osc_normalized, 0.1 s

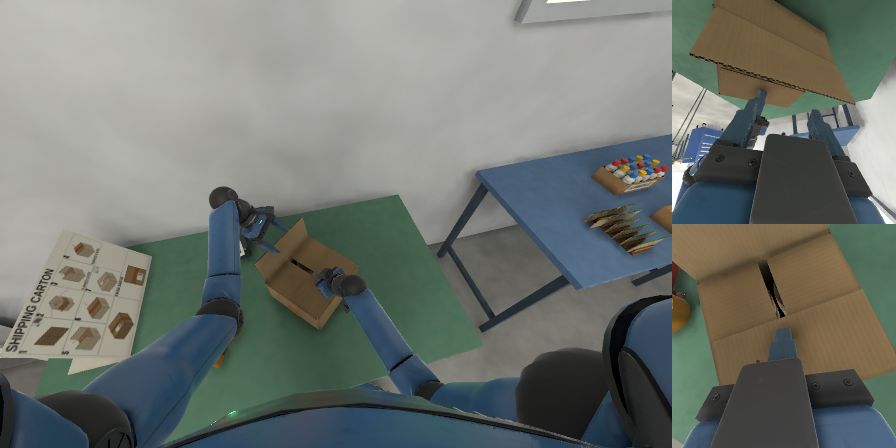R 497 24 148, 51 43 -74, 65 -76 1, 0. L 582 148 283, -6 -53 -84, 92 -35 15, 74. Base. Camera 103 -5 978, 61 -5 -79, -7 -100 0

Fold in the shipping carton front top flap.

[0.000, 0.000, 0.000, 0.000, 0.000, 0.000, 1.00, 0.054, 0.119, 0.014, -0.056, 0.080, 0.126, -0.57, 0.000, 0.000, 0.000]
